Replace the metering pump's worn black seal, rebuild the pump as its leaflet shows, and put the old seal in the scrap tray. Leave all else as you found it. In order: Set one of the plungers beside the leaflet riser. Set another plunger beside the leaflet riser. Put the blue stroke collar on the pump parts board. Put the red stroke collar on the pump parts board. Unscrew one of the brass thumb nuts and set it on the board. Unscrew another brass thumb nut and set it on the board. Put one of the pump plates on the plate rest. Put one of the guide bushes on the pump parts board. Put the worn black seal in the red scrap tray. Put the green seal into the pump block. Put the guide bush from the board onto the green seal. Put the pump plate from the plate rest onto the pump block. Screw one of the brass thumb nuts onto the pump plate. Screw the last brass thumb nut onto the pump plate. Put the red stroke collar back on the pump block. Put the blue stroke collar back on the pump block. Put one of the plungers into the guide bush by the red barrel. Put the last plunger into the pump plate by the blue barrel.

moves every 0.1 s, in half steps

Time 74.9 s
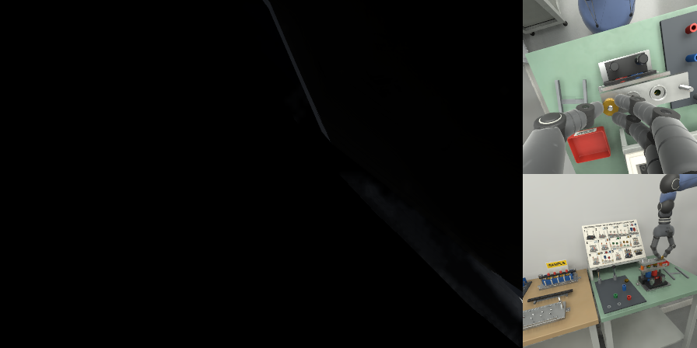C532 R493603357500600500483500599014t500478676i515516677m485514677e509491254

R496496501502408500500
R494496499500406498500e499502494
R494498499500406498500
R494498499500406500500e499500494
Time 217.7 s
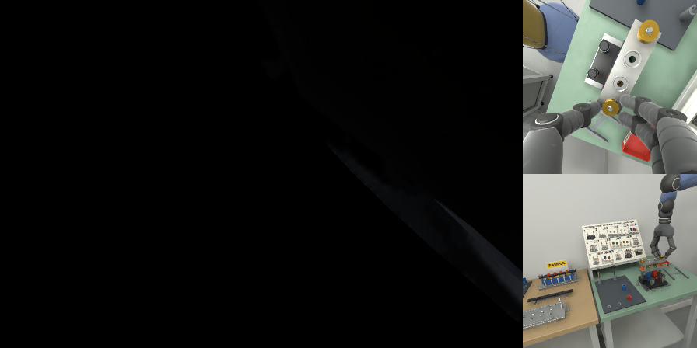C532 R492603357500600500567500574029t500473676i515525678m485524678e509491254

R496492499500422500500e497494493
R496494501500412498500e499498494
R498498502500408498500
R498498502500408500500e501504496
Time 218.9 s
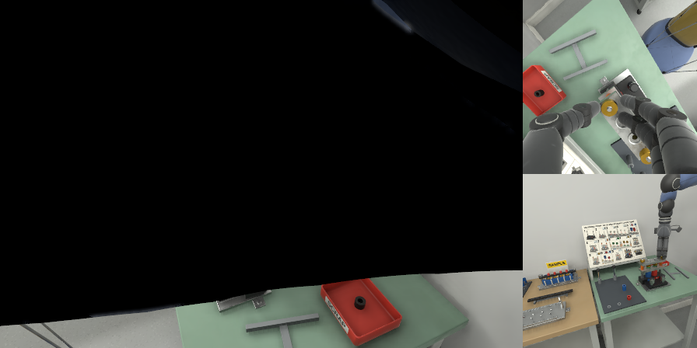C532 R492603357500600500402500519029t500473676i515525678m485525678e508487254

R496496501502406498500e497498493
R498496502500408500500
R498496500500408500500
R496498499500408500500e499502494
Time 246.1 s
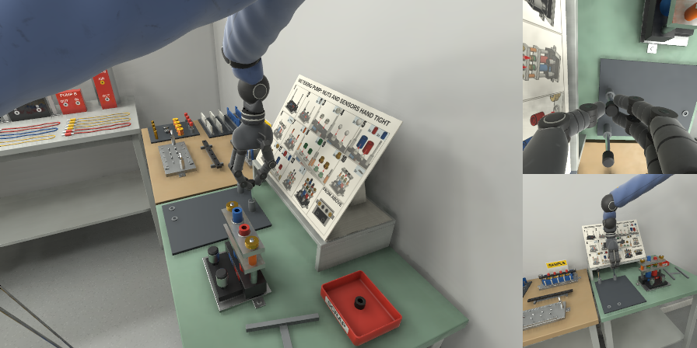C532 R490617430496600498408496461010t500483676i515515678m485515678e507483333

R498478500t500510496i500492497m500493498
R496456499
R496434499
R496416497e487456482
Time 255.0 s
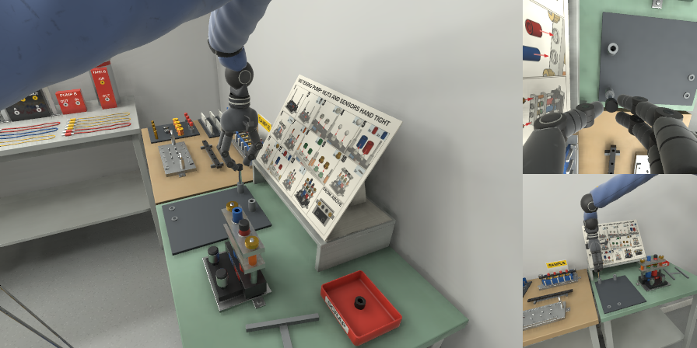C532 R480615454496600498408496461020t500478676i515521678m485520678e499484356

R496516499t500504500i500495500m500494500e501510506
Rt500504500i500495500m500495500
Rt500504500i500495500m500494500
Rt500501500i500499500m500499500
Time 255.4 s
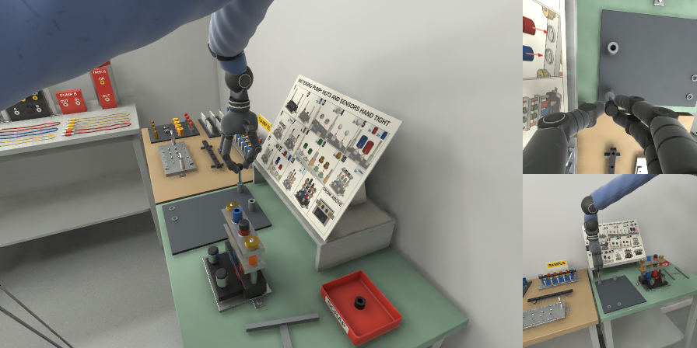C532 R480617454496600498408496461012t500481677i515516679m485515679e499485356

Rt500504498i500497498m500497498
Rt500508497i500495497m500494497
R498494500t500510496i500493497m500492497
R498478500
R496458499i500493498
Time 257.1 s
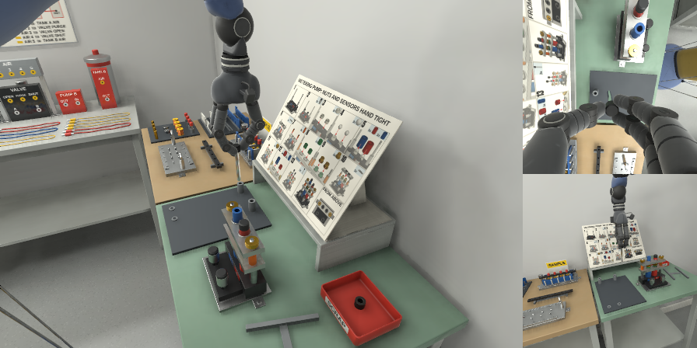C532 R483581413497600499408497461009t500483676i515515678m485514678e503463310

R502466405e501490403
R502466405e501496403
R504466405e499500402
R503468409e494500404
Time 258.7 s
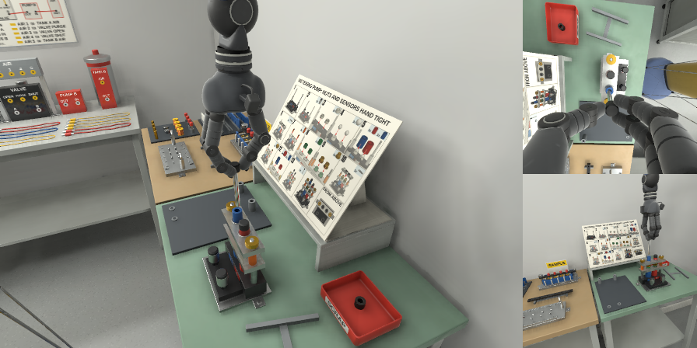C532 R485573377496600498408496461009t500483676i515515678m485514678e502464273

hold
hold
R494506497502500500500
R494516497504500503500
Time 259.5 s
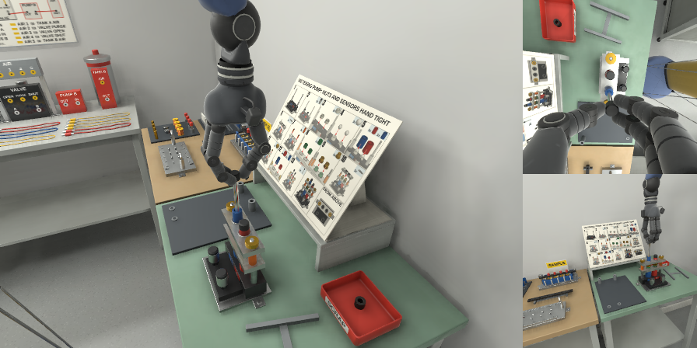C532 R485578377495600500408495461009t500483676i515515678m485514678e504467271

R496496499
hold
hold
hold
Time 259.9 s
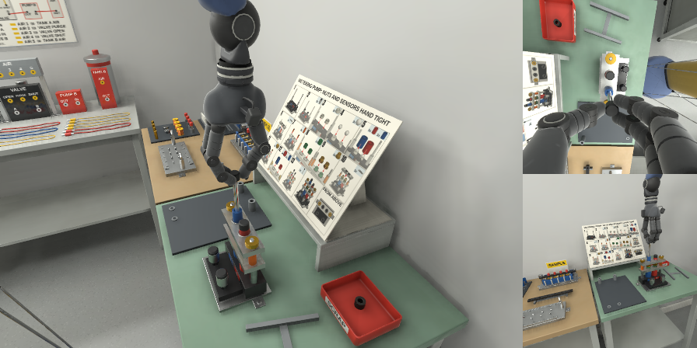C532 R485578377495600500408495461009t500483676i515515678m485514678e504468271

R498516502e504508501
R496536501e510516504
R496548499e515526507
R498552500e517532507
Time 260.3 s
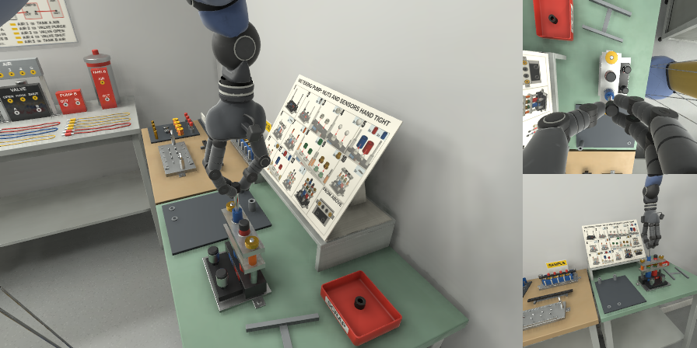C532 R485586377495600499408495461009t500483676i515515678m485514678e505470273

R496554499e515530507
R496552499
R496538499
R496524499
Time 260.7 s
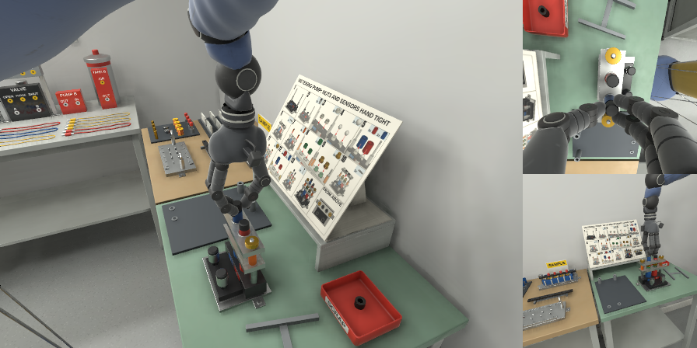C532 R485597377495600499408495461009t500483676i515515678m485514678e508475276

R496510499
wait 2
Rt500507497i500495498m500495498
Rt500503499i500498499m500498499
Rt500499500i500501500m500501500
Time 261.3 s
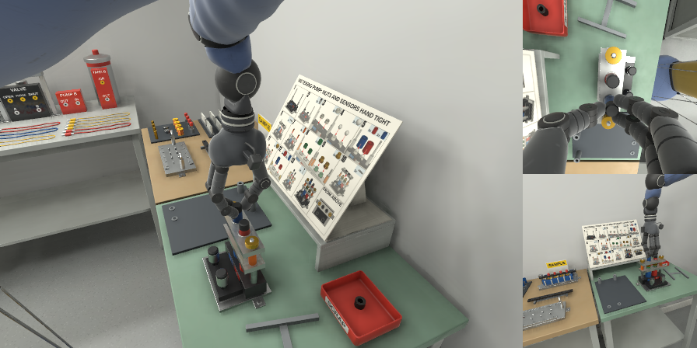C532 R485598377495600500408495461011t500482676i515516678m485515678e509476276

Rt500498500i500502500m500502500
Rt500497500i500503500m500503500
Rt500497500i500503500m500503500
Ri500503500m500503500
Rt500499500
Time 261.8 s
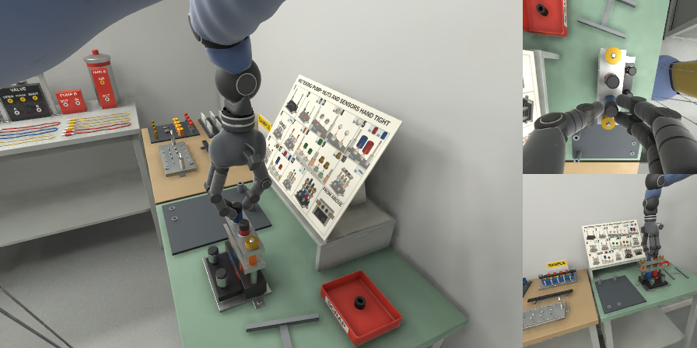C532 R485598376495600500408495461018t500479676i515519678m485519678e509476276

Rm500502500
Ri500501500m500502500
hold
Rt500499500
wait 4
R496496501
hold
hold
hold
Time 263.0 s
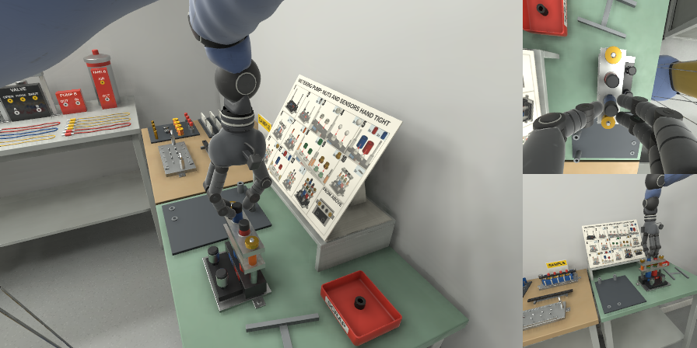C532 R485598377495600500408495461021t500478676i515520678m485521678e509476276

R498476500t500492500i500508500m500508500
R498452500t500485500i500515500m500515500
R496430499e483470481
R496416501e479462482
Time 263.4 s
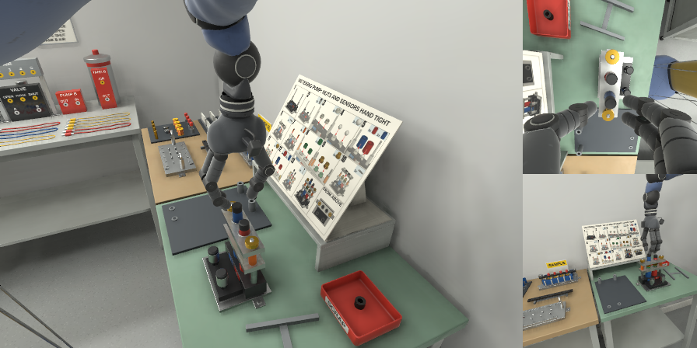C532 R485589376495600500408495461044t500465676i515532678m485532678e506472273

R496410501m500503500e479464482
R498412502e480466484
R500428502e484474489
R498450500e487482492
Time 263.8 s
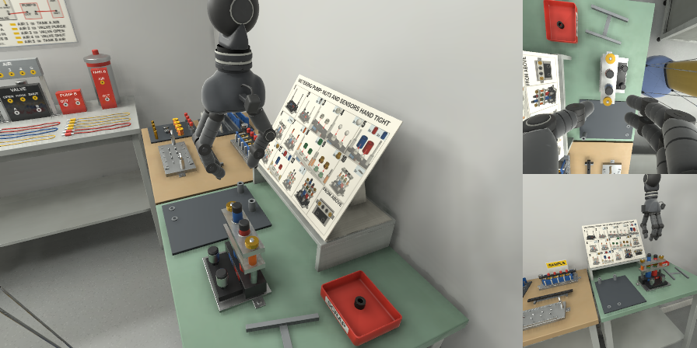C532 R485571377495600500408496461050t500463676i515535678m485535678e501464270

R496474501
hold
hold
R498498500
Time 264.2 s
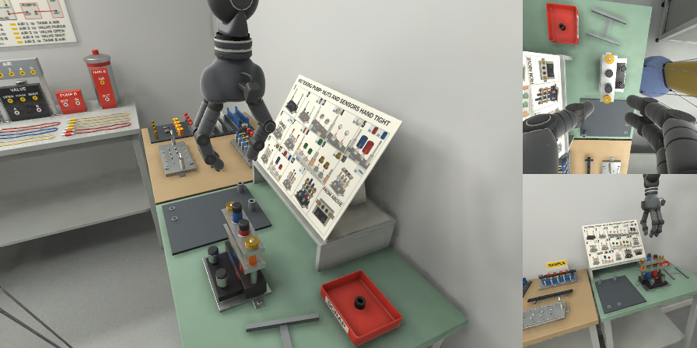C532 R485568377495600500408495461050t500463676i515535678m485535678e500462270

hold
hold
hold
hold
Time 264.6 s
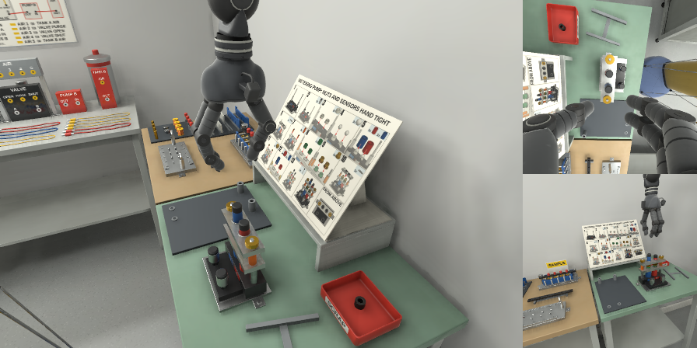C532 R485568377495600500408495461050t500463676i515535678m485535678e500462270

hold
hold
hold
hold
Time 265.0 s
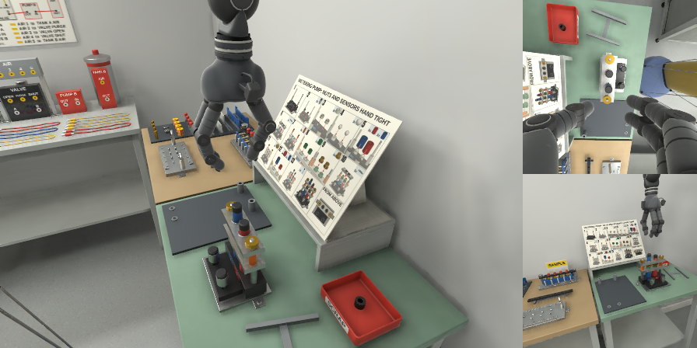C532 R485568377495600500408495461050t500463676i515535678m485535678e500462270

done
